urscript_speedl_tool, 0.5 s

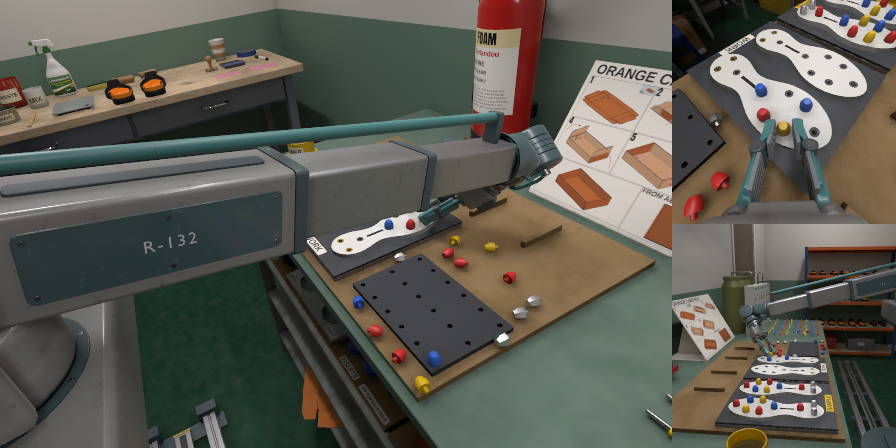R 131 470 737, -75 61 26, 33 0 94, 21. Base. Camera 525, -7 54 84, 99 12 0

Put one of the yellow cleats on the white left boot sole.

speedl(in_tool([0.012, -0.001, -0.008, 0.00, -0.19, 0.00]), a=5)
rq_move(185)
set_base([0.000, 0.000, 0.000])
